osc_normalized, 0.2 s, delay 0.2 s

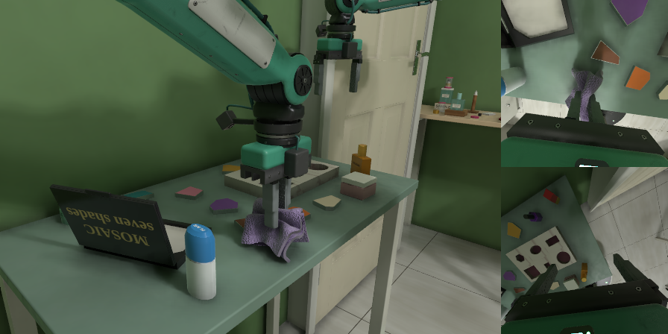R 587 -59 205, 0 0 -100, 0 -100 0, 110. L 305 321 55, -1 -1 -100, 28 -96 0, 14. Camera -117 626 304, 81 -50 -31, -52 -85 1

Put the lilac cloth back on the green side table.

[0.000, 0.000, 0.000, 0.000, 0.000, 0.000, -1.00, -0.005, 0.000, -0.074, 0.000, 0.000, 0.000, 0.87]
